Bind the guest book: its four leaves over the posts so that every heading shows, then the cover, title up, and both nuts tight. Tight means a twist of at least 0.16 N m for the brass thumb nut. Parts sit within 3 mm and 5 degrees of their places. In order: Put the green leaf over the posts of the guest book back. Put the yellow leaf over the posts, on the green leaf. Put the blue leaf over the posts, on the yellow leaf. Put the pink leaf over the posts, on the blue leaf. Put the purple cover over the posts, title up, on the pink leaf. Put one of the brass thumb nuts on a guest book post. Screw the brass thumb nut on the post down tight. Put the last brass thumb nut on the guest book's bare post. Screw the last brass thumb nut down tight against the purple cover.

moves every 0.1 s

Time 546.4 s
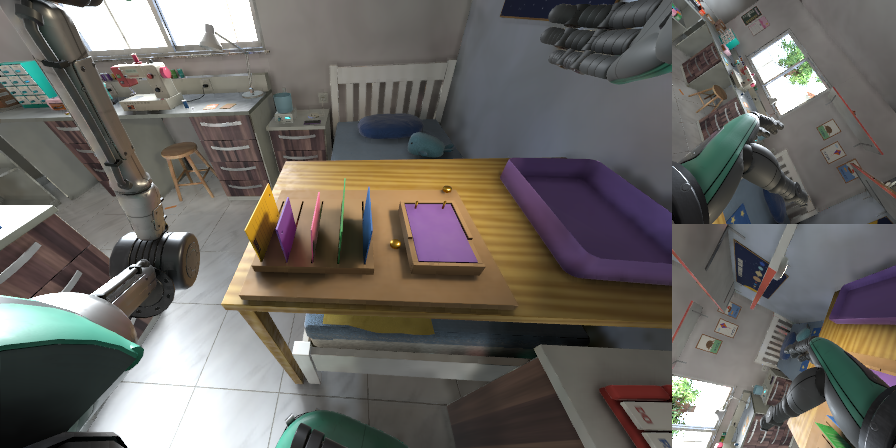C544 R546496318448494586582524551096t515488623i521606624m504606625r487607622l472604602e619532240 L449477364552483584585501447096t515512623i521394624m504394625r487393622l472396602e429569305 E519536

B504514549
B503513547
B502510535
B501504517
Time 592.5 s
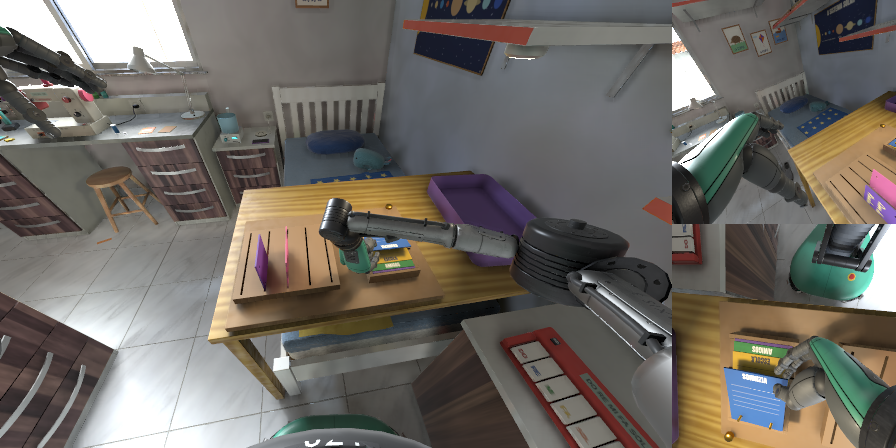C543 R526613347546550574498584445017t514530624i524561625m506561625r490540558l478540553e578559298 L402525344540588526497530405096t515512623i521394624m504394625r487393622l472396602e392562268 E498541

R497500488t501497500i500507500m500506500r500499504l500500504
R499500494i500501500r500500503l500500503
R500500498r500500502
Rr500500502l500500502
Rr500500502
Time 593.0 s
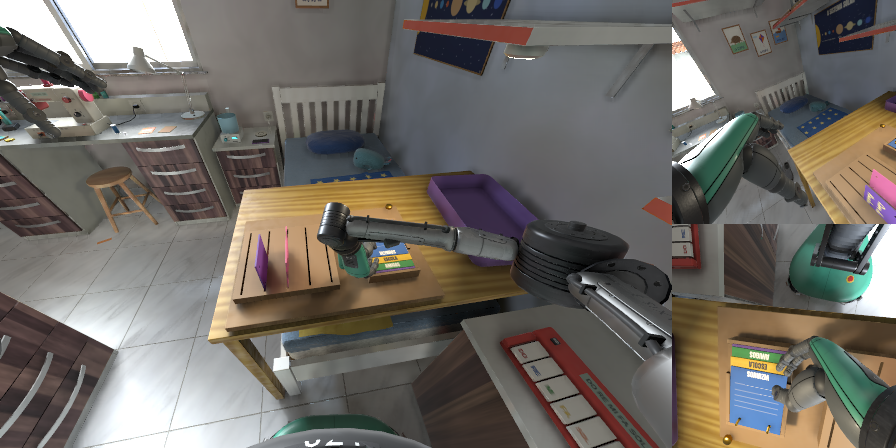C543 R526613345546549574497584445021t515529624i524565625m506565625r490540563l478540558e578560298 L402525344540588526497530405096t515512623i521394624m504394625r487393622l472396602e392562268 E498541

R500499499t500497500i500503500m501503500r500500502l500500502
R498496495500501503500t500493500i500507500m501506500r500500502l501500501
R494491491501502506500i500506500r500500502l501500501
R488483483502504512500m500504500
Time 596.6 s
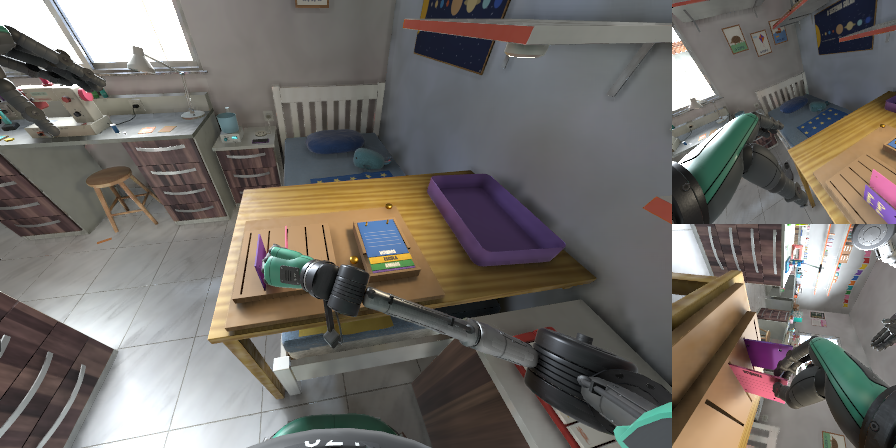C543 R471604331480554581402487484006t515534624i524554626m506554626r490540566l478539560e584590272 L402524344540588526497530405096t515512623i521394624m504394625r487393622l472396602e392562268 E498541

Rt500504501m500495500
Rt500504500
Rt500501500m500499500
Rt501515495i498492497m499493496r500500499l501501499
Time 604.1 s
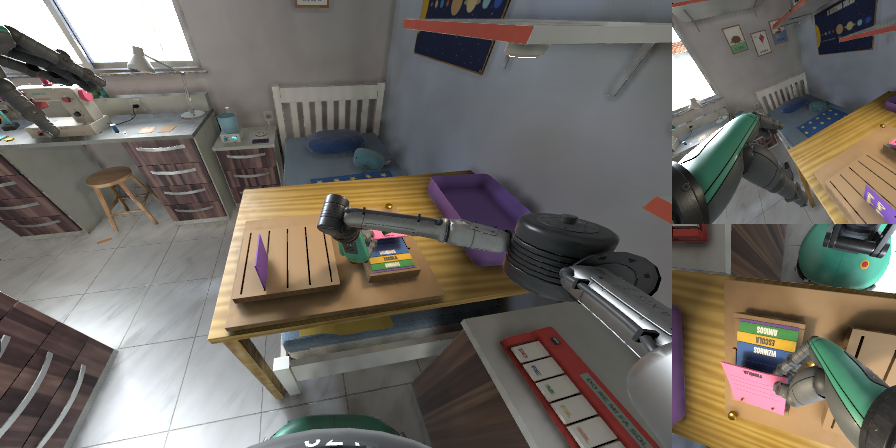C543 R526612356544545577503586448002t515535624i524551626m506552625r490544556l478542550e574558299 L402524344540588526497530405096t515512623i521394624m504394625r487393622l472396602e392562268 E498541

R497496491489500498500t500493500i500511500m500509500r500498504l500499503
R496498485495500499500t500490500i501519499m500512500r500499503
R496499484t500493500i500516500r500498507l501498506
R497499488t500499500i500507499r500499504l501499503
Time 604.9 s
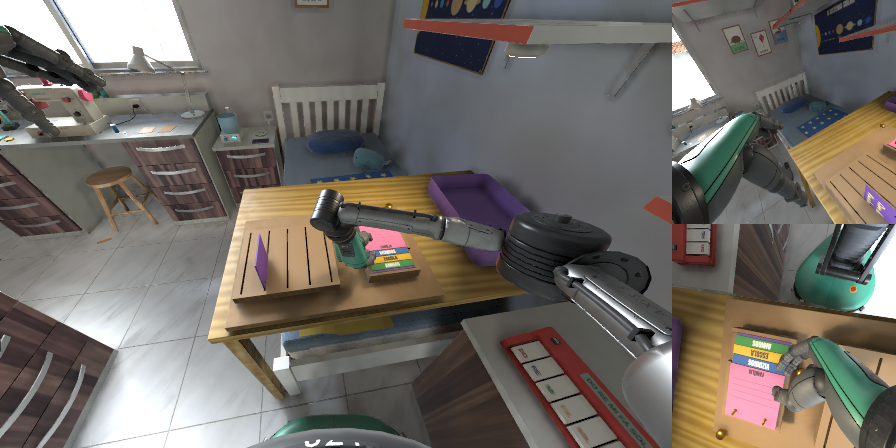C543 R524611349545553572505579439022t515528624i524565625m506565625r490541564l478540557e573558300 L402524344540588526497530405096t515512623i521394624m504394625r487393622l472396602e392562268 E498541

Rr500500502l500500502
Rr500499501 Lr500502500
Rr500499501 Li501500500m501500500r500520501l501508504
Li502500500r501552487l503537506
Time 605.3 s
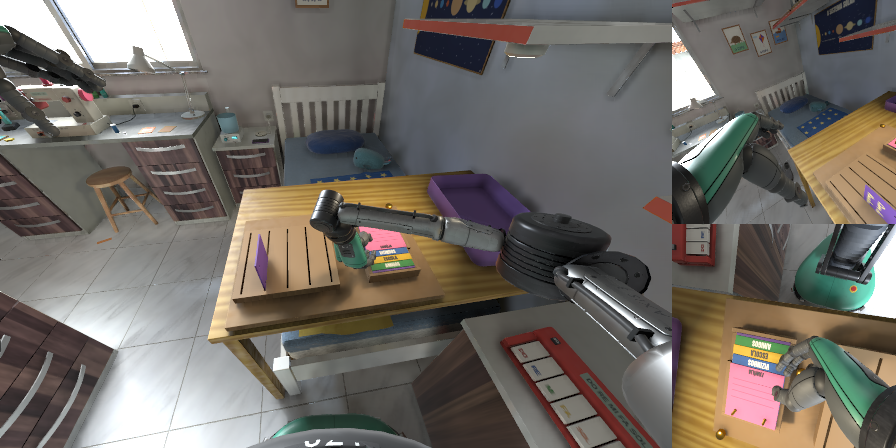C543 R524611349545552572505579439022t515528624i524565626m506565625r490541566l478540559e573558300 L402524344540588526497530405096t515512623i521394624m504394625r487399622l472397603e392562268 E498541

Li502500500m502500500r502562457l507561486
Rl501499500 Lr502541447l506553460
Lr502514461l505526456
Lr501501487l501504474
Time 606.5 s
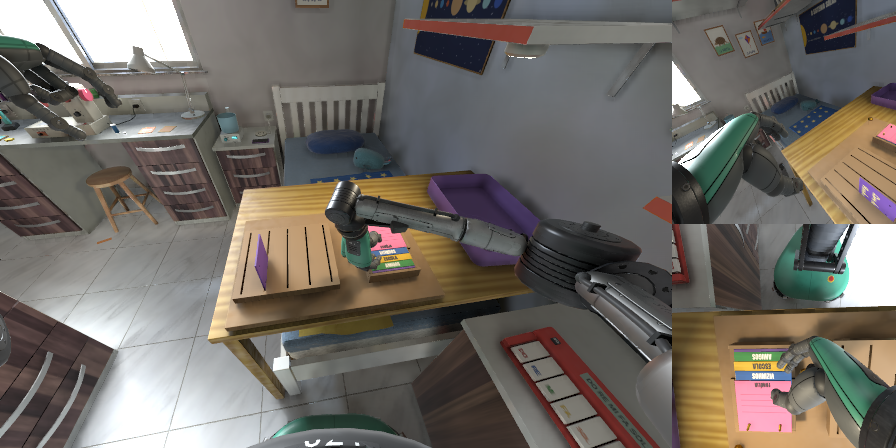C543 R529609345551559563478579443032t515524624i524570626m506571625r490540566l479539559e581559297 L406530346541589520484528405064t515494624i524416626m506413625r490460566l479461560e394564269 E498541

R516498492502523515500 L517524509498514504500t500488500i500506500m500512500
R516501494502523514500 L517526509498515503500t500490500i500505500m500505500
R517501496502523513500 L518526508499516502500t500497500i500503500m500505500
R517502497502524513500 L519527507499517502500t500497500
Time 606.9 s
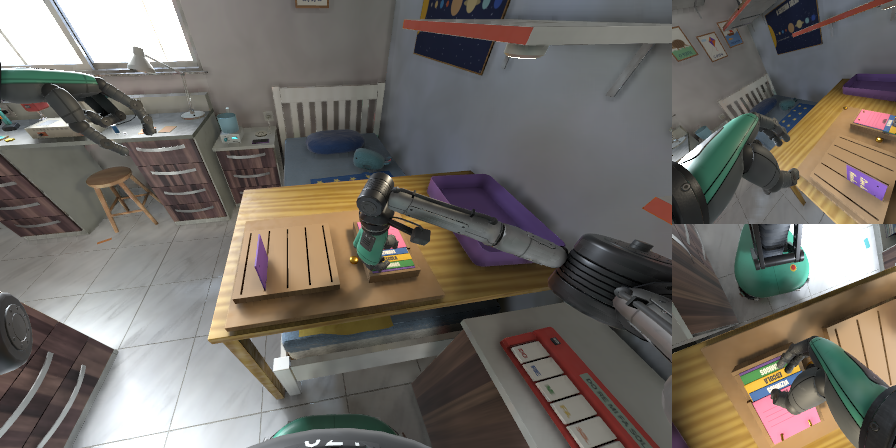C543 R536610342556569546444572459032t515524624i524570626m506571625r490540566l479539559e592562291 L413541349540591508462525411043t515482625i524425626m506423625r490460566l479461560e397566271 E498541

R517502497502524513500 L519528506500517502500t500495499i500504499m500504499l500500499e502504500
R518500498502524512500 L519527505500516501500t500499500i500501500m500501500e501503499
R519498499503524511500 L519528504500516500500e505505502
R519497499503524511500 L520528503501516499500t500501500
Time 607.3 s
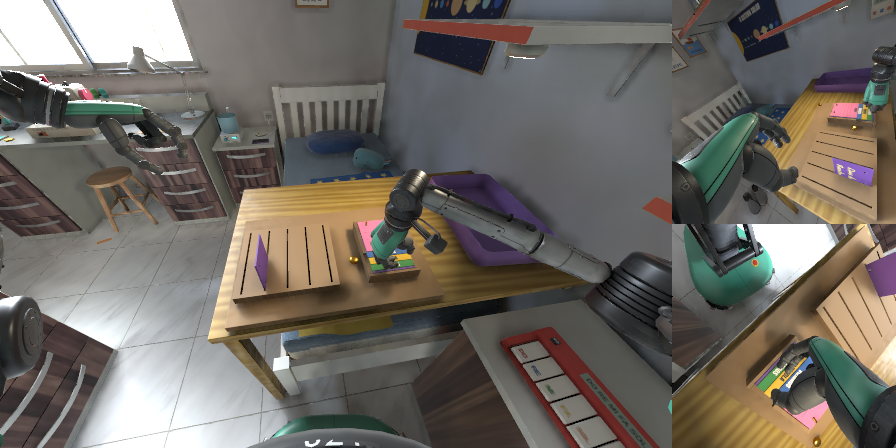C543 R544610340556578528422561486032t515524624i524570626m506571625r490540566l479539559e601563284 L421553351539592498441524423039t515480624i524427625m506426625r490460566l478461559e399568272 E498541

R520497499502524511500 L519529503501516499500i500499500
R520495500502524511500 L519528502502516498500
R521493500502524511500 L520528501502516498500
R521492501503525511500 L520529500502515497500
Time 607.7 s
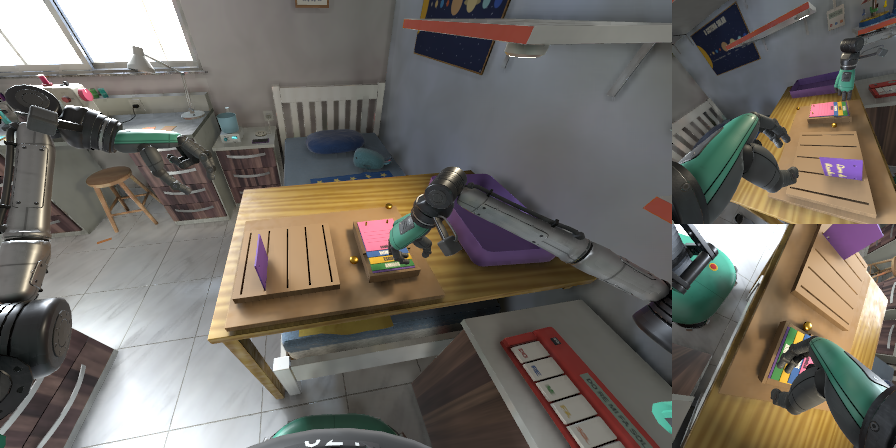C543 R552608340549587511413546518032t515524624i524570626m506571625r490540566l479539559e610562275 L430566351540591491425527440039t515480624i524426625m506426625r490460566l478461559e404571274 E498541

R521491501503525511500 L519529499502514496500
R522490502503524511500 L519529498503514495500
R522489503503524511500 L519528498503514495500
R522489504503524510500 L519528497503513495500
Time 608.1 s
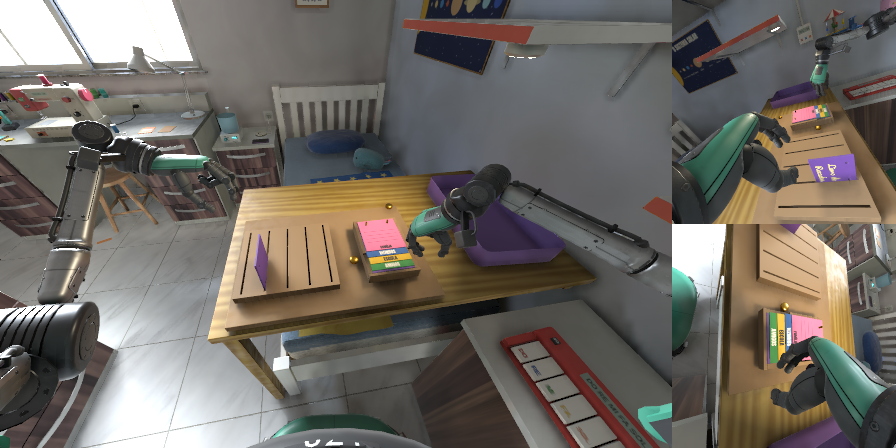C543 R561604340535594500420530551032t515524624i524570626m506571625r490540566l479539559e618558266 L438578351544589485416534458039t515480624i524426625m506426625r490460566l478461559e409575275 E498541

R521488505503524511500e515484480 L519529497503512494500
R521486506504524511500 L518529496504511494500
R521482506505524511500 L517527495504510494500
R519481505505524512500 L516525495504509494500
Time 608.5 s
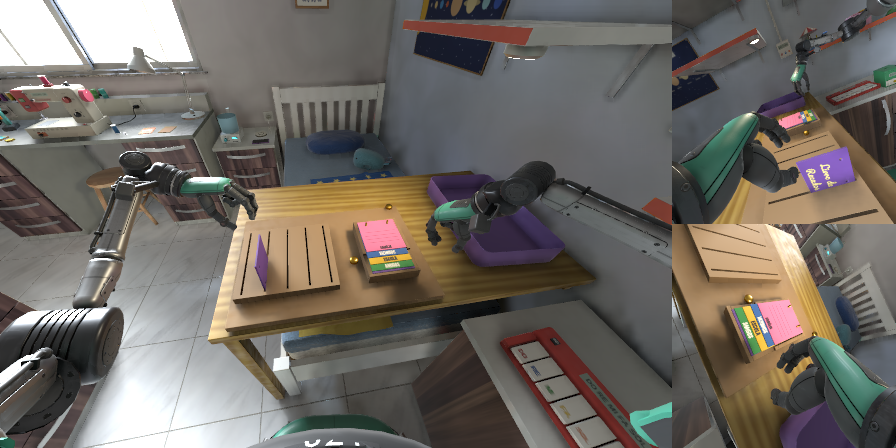C543 R569599343518598496440515578032t515524624i524570626m506571625r490540566l479539559e624551257 L446591349549586482414544475039t515480624i524426625m506426625r490460566l478461559e414579276 E498541

R517479505505522511500 L513521496503508494500
R515480505504519510500 L510516496502506495500
R510485504503514508500 L506510497502504497500
R505491502502509505500 L504506499
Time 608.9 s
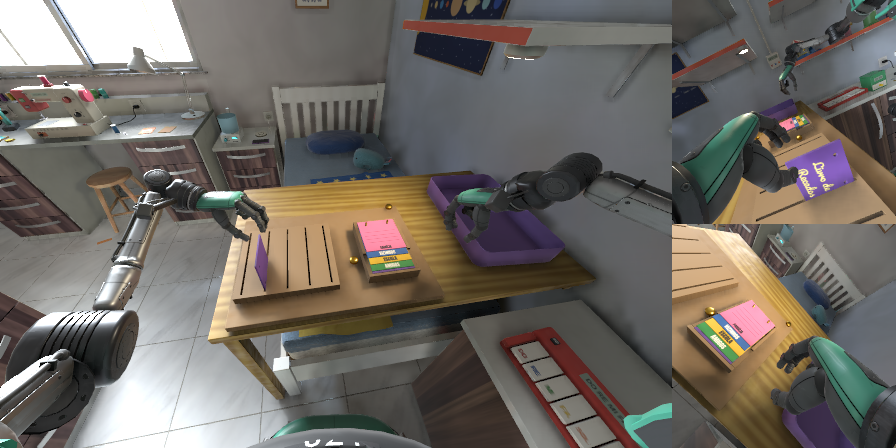C543 R575591345502600499463502593032t515524624i524570626m506571625r490540566l479539559e627545251 L451598347553583481415551485039t515480624i524426625m506426625r490460566l478461559e417581276 E498541

R502495501502504502500 L502503500501501499500
hold
L499500500500500500500
hold
hold
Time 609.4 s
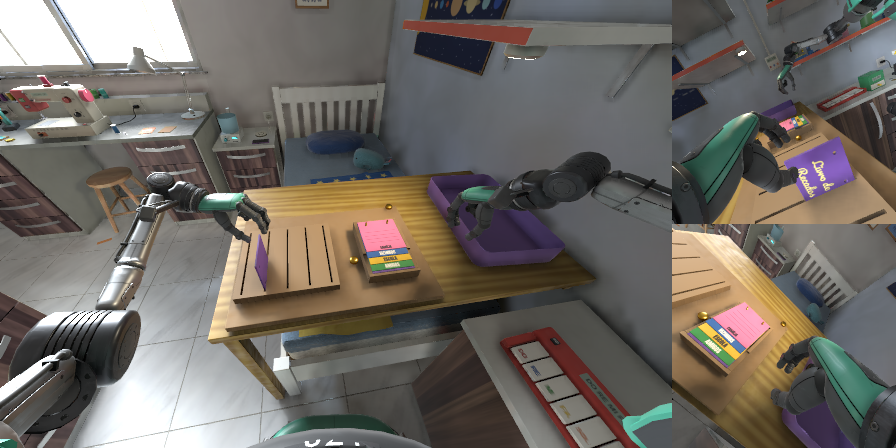C543 R575590345500600500466500594032t515524624i524570626m506571625r490540566l479539559e628543250 L452599347553582481415552486039t515480624i524426625m506426625r490460566l478461559e418581276 E498541

L500499499
L500502499
L499507499
L497513499
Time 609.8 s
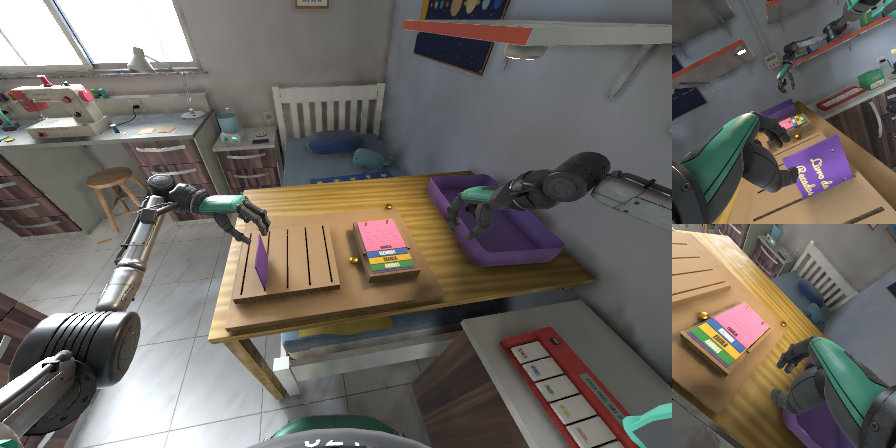C543 R575590345500600500466500594032t515524624i524570626m506571625r490540566l479539559e628543250 L451601347553582481415552486039t515480624i524426625m506426625r490460566l478461559e418582276 E498541

L495520499501499501500
L494521499
L494516498
L495508499501500500500
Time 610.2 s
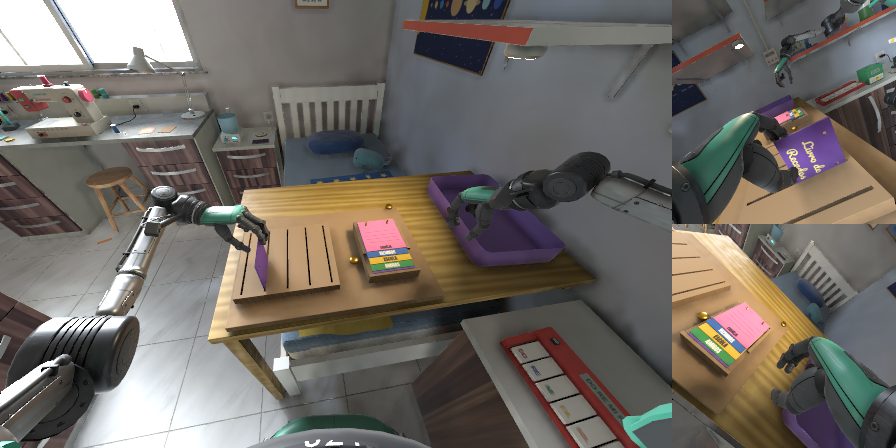C543 R575590345500600500466500594032t515524624i524570626m506571625r490540566l479539559e628543250 L449608347553583482415551486039t515480624i524426625m506426625r490460566l478461559e418582275 E498541

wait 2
L500500500
hold
Lt501486500i497510500m498510500
Lt503474497
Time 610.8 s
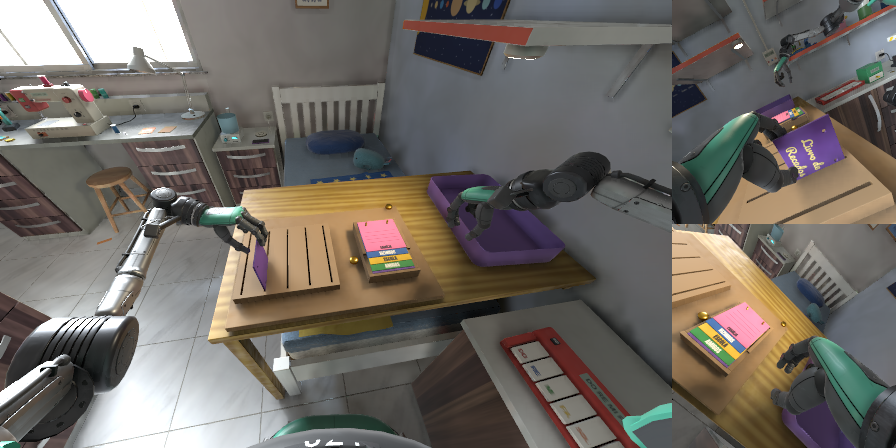C543 R575590345500600500466500594032t515524624i524570626m506571625r490540566l479539559e628543250 L448609347553583482415551486035t515478624i523427626m505428625r490460566l478461559e417582275 E498541

Lt504470493i498510500
Lt505471490i498511499m499505499
Li498512498m500506499
Li499512497m500506498
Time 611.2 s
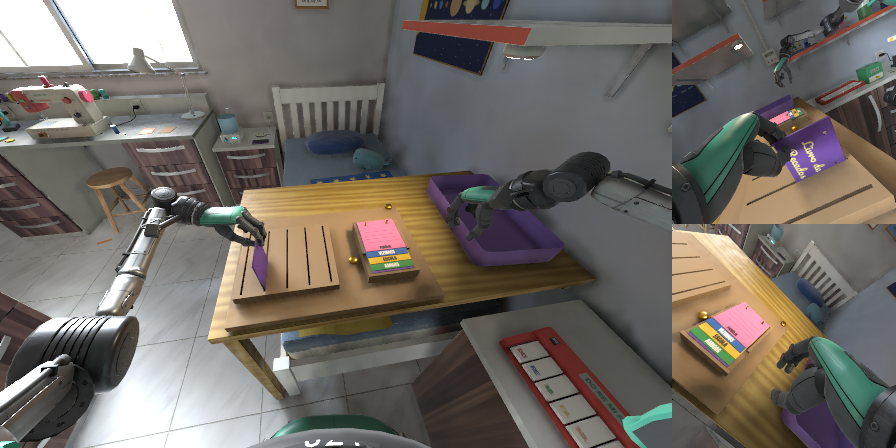C543 R575590345500600500466500594032t515524624i524570626m506571625r490540566l479539559e628544250 L449608347553583483415551486000t520446618i520433627m503435626r490460566l478461559e417582275 E498541

Lt502486493
Lt502481488m501506497
Lt503476483i499511498
Lt503473479m501506496
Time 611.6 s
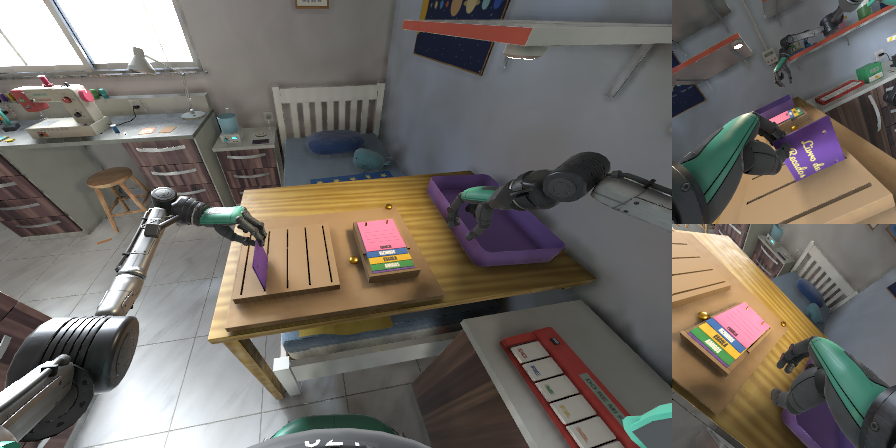C543 R575590345500600500466500594032t515524624i524570626m506571625r490540566l479539559e628543250 L449609347553583482415551486000t520443617i521431627m504434626r490460566l478461559e417582275 E498541

Lt503473478m501508496
Lt502473478m501510495
hold
L500496501
L500490501
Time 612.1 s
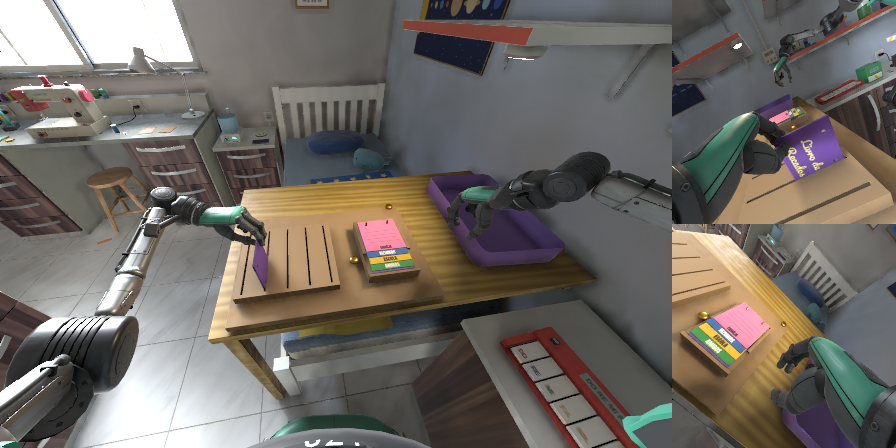C543 R575590345500600500466500594032t515524624i524570626m506571625r490540566l479539559e628543250 L448608347553583482415551486000t520441616i520429627m505432625r490460566l478461559e417582275 E498541

L501483500498499500500
L504480499495498501500
L509482499490496503500
L515489499484494506500
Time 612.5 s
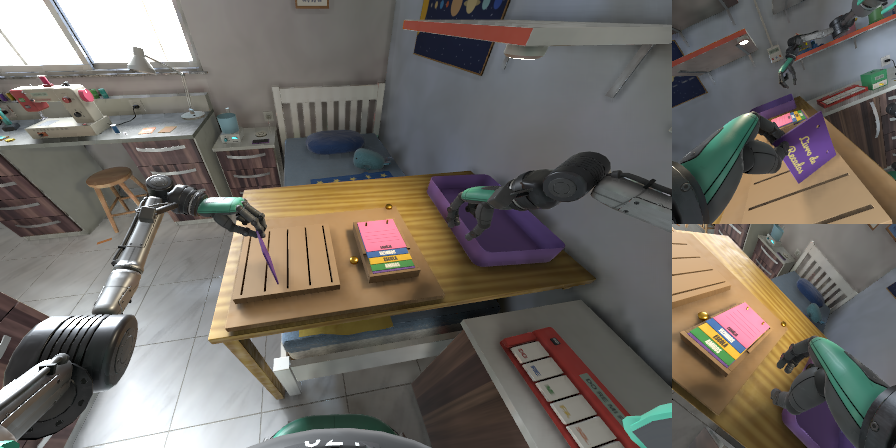C543 R575590345500600500466500594032t515524624i524570626m506571625r490540566l479539559e628543250 L451601346550583475414546477000t520440616i520429627m505434625r490460566l478461559e417582275 E498541

L518495499479492508500
L519496500477490509500
L519496500477490509500
L520498499477490509500
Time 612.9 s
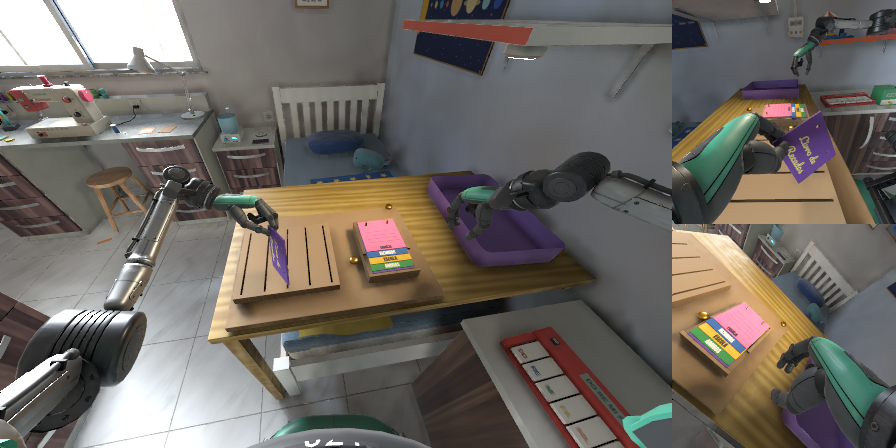C543 R575590345500600500466500594032t515524624i524570626m506571625r490540566l479539559e628543250 L459599345544577455414522454000t520440616i520429627m505434625r490460566l478461559e419582277 E498541

L521499499477489509500
L521500501478487509500
L521500502479487509500
L521501501479486510500
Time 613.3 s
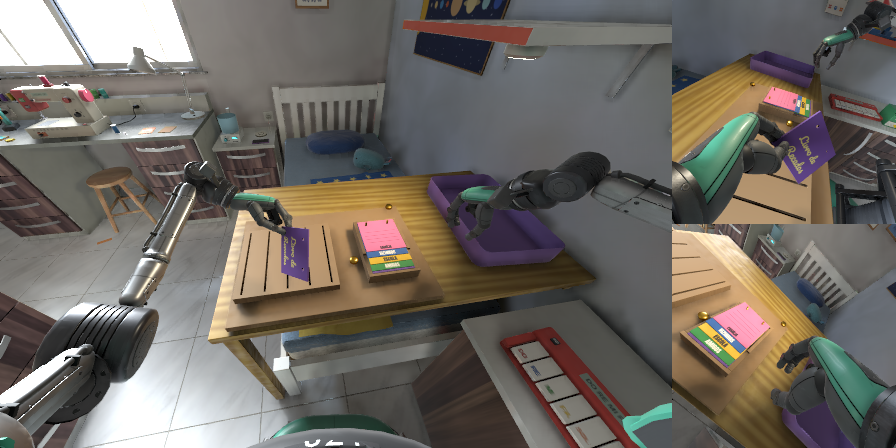C543 R575590345500600500466500594032t515524624i524570626m506571625r490540566l479539559e628543250 L468599345544566439423493436000t520440616i520429627m505434625r490460566l478461559e423582278 E498541

L522502502479485510500
L522502503480485510500
L523501503481484510500
L523502503482483510500
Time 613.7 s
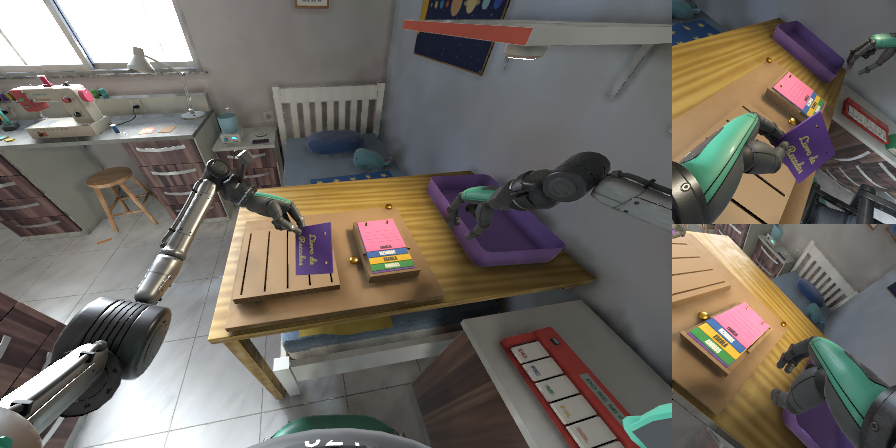C543 R575590345500600500466500594032t515524624i524570626m506571625r490540566l479539559e628543250 L478599346550554432443462427000t520440616i520429627m505434625r490460566l478461559e426582280 E498541

L523502504482483509500
L523502505483482509500
L523502505484481509500
L523502505484480509500
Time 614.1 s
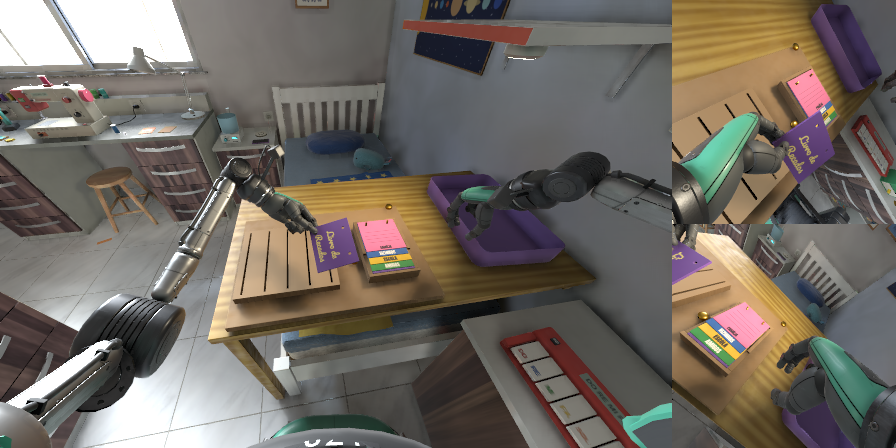C543 R575590345500600500466500594032t515524624i524570626m506571625r490540566l479539559e628543250 L488600348562545435470437428000t520440616i520429627m505434624r490460566l478461559e431582281 E498541

L522503506484479509500e502497504
L523502506486479508500e500497504
L522503506487478508500e502497504
L522502507487478507500e503496504
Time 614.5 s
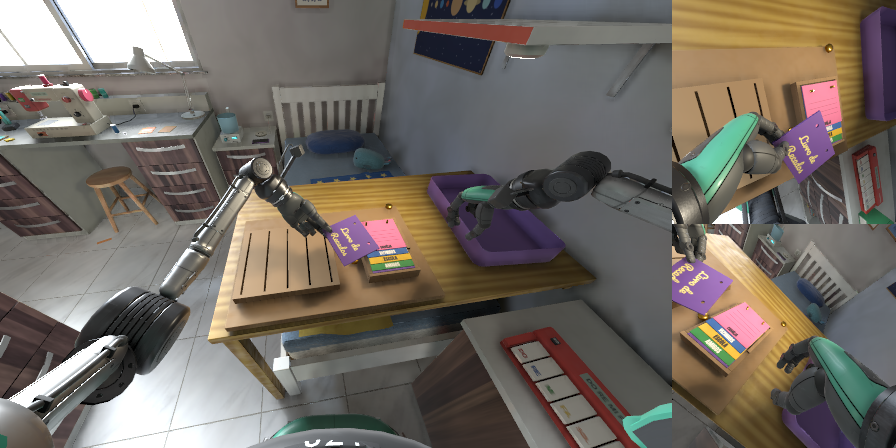C543 R575590345500600500466500594032t515524624i524570626m506571625r490540566l479539559e628544250 L499601351575541448500421439000t520440616i519428627m505434624r490460566l478461559e432581282 E498541

L521502507488477507500e502495505
L521503507488476506500e502496505
L521502507489476506500e506497504
L520502507490476505500
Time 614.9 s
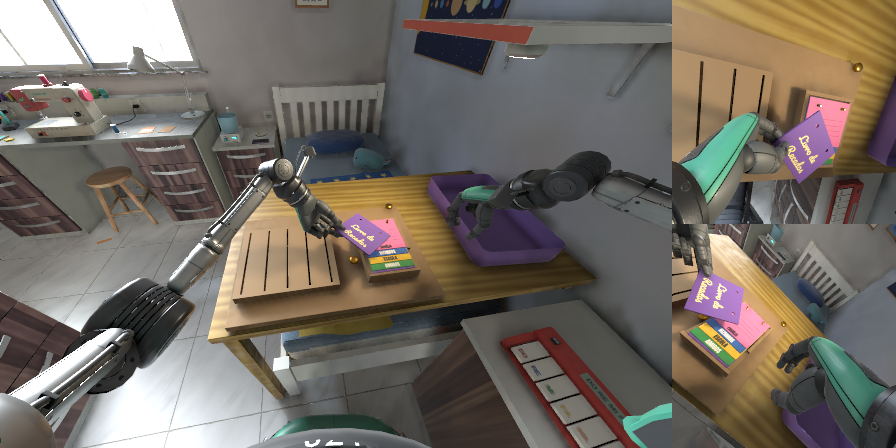C543 R575590345500600500466500594032t515524624i524570626m506571625r490540566l479539559e628543250 L508602355586541470526413457000t520440616i519428627m505434624r490460566l478461559e434579284 E498541

L520501506491475504500
L520501506491474503500
L519500506492474502500
L518499505493474501500e509499502
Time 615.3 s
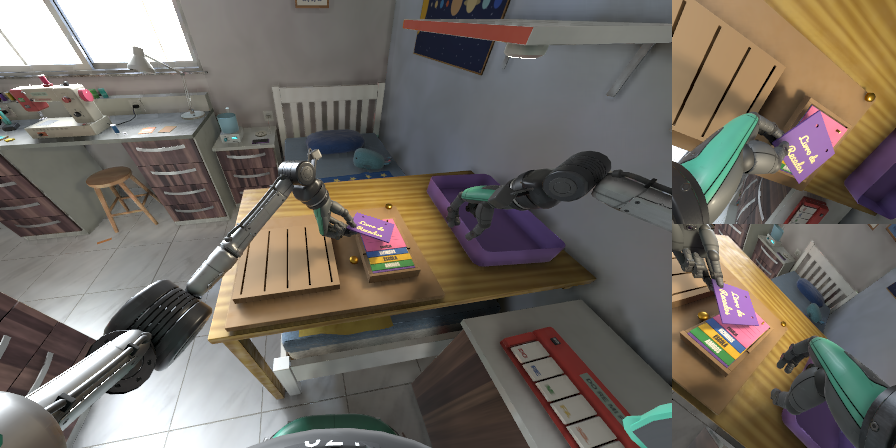C543 R575590345500600500466500594032t515524624i524570626m506571625r490540566l479539559e628543250 L517603359591542499542411482000t520440616i519428627m505434624r490460566l478461559e440580284 E498541

L518499505493474500500e506498503
L517498504494474499500e510500501
L516499503494475499500e514503499
L515498503495476499500
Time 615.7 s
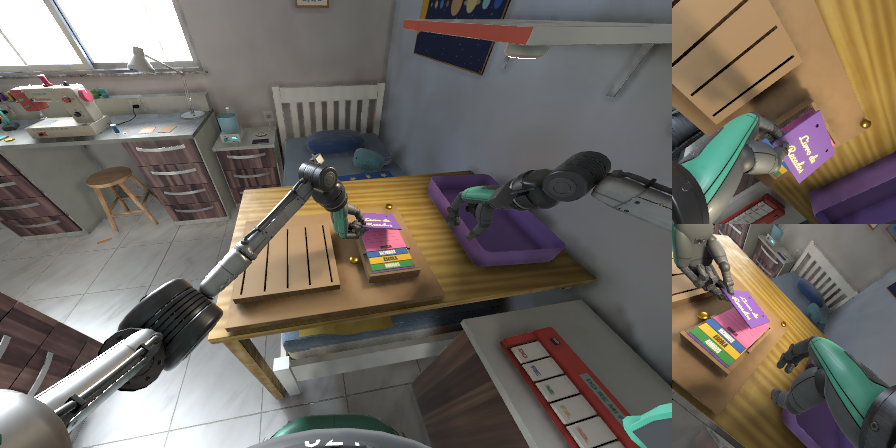C543 R575590345500600500466500594032t515524624i524570626m506571625r490540566l479539559e628543250 L524602362586543528543410506000t520440616i519428627m505434624r490460566l478461559e444580285 E498541

L513499502496481499500
L509498501498487499500
L504499501499493499500
L501499500499497499500
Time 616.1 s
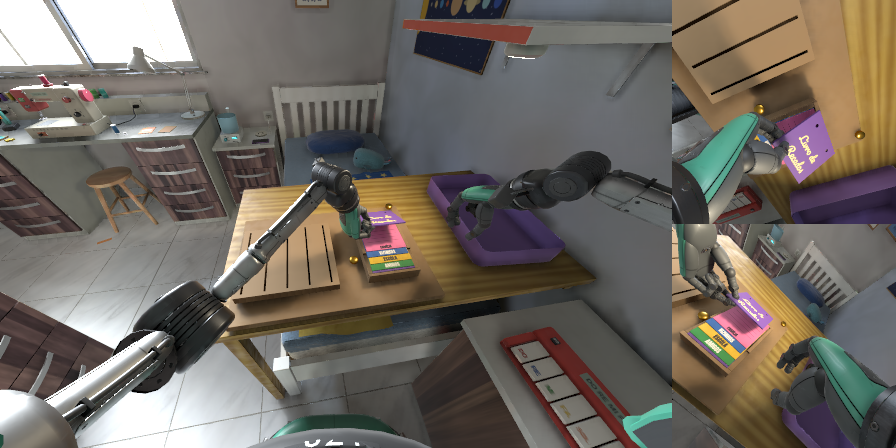C543 R575590345500600500466500594032t515524624i524570626m506571625r490540566l479539559e628543250 L527602363581543541540410516000t520440616i519428627m505434624r490460566l478461559e448581284 E498541

hold
hold
hold
L500501500502501500500
L501503499503501499500
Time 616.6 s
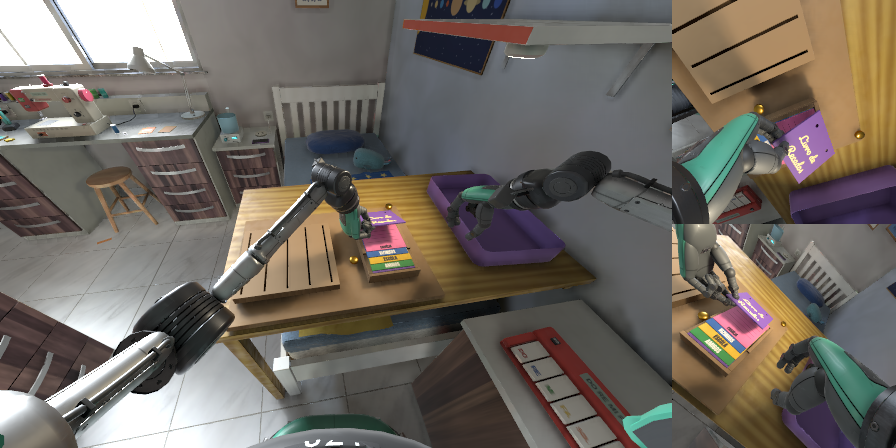C543 R575590345500600500466500594032t515524624i524570626m506571625r490540566l479539559e628543250 L527602363581542541540409515000t520440616i519428627m505434624r490460566l478461559e448581284 E498541

L501506497505502499500
L502509496507503499500
L502511496507503498500
L502513496506502498500
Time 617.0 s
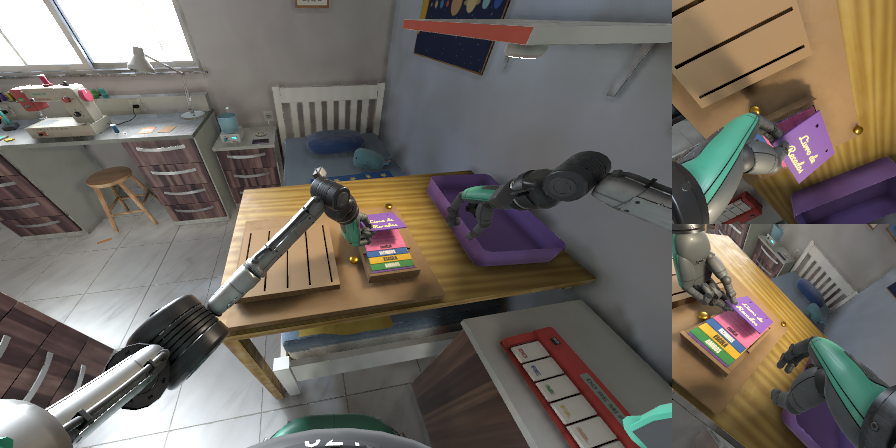C543 R575590345500600500466500594032t515524624i524570626m506571625r490540566l479539559e628543250 L528606362583536542538408505000t520440616i519428627m505434624r490460566l478461559e446585281 E498541

L501510498504501499500
L500507499
L500503499
hold
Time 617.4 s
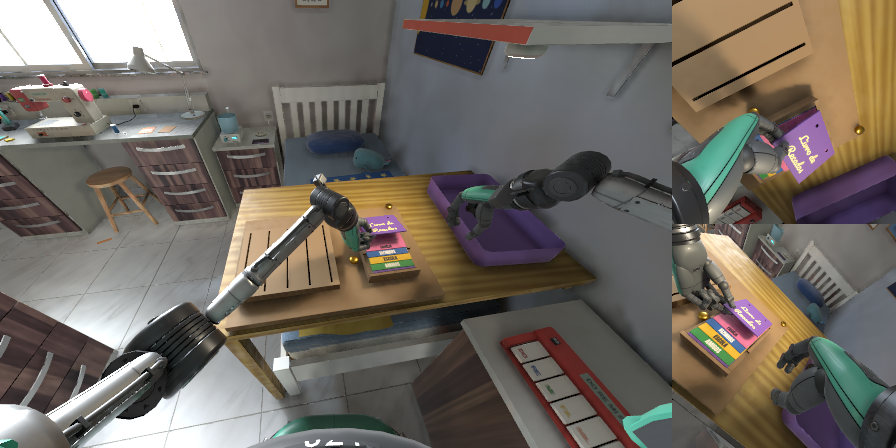C543 R575590345500600500466500594032t515524624i524570626m506571625r490540566l479539559e628543250 L528608361584535542537407503000t520440616i519428627m505434624r490460566l478461559e445587279 E498541

hold
L500500500
L500501500
L501503500501500499500
L501504500
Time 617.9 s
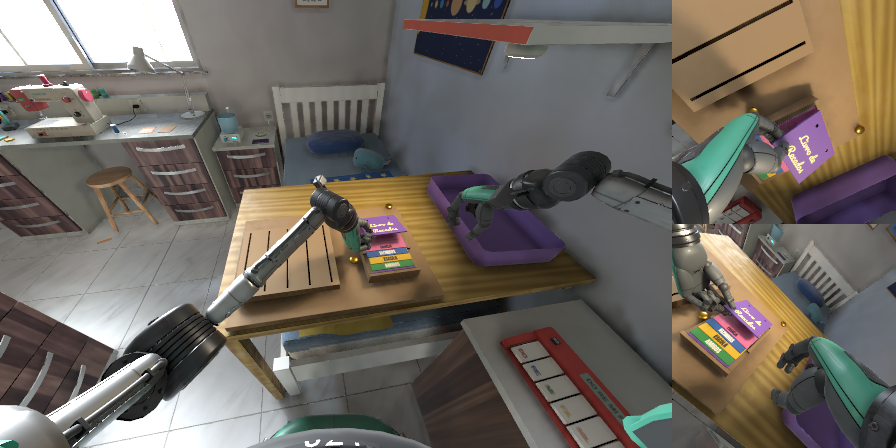C543 R575590345500600500466500594032t515524624i524570626m506571625r490540566l479539559e628543250 L529609361584534542537407502000t520440616i519428627m505434624r490460566l478461559e445587278 E498541

L500503500
L500501500
hold
L500500500
hold
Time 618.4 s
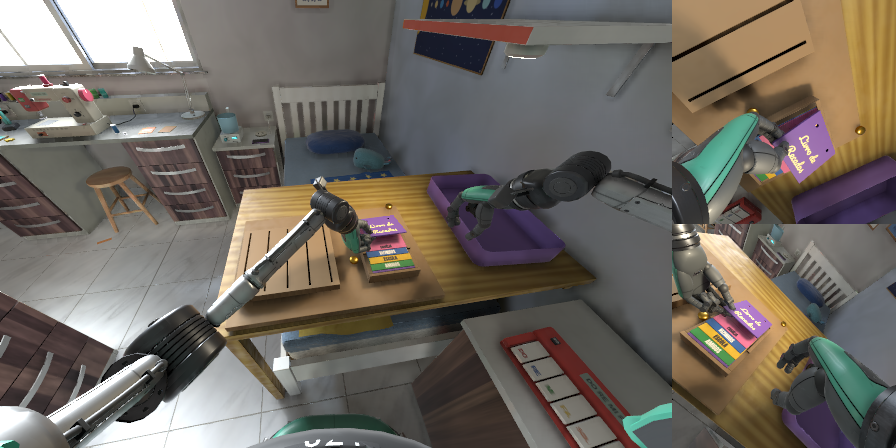C543 R575590345500600500466500594032t515524624i524570626m506571625r490540566l479539559e628543250 L529610361584534542537407502000t520440616i519428627m505434624r490460566l478461559e445588278 E498541

hold
L499499500
L499498499499501499500
L499497499
hold
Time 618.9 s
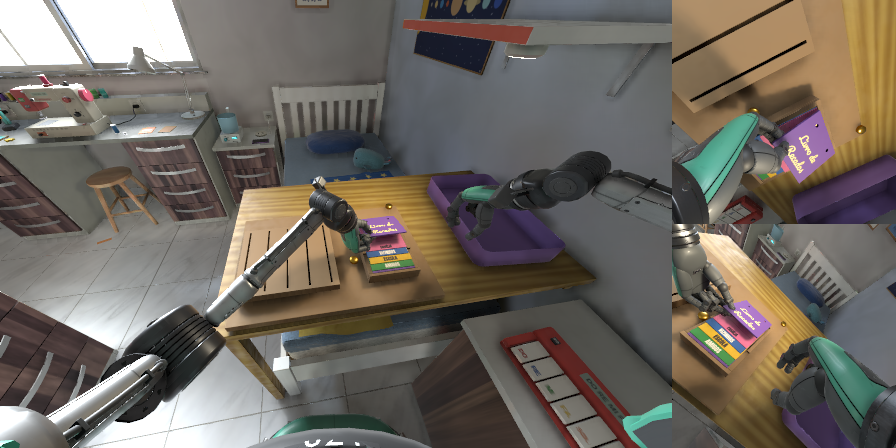C543 R575590345500600500466500594032t515524624i524570626m506571625r490540566l479539559e628543250 L528609361585534541536407503000t520440616i519428627m505434624r490460566l478461559e445588278 E498541

L500498500
hold
hold
hold
L499500500500500501500
